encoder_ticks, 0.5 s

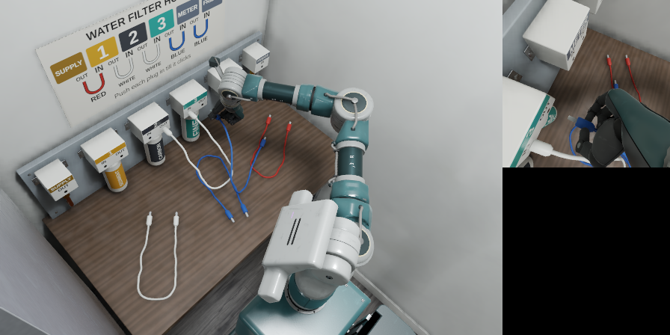R joints 110 55 -114 86 -92 76 -46, 623 -304 960, 31 46 -83, -5 -86 -50, 3, tips 19 34 106, 18 58 108, 7 45 62, -10 43 55, -22 42 50. Torso joints 641. Base. Camera 29 258 1916, 34 -45 -83, -71 -70 9
3302,2670,747,3032,998,2918,1522,3,19,34,106,18,58,108,7,45,62,-10,43,55,-22,42,50,641,0,0,2048

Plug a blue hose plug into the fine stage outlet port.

3275,2642,759,2975,989,2873,1481,0,20,42,103,20,49,104,7,45,62,-10,43,55,-21,41,51,641,0,0,2048
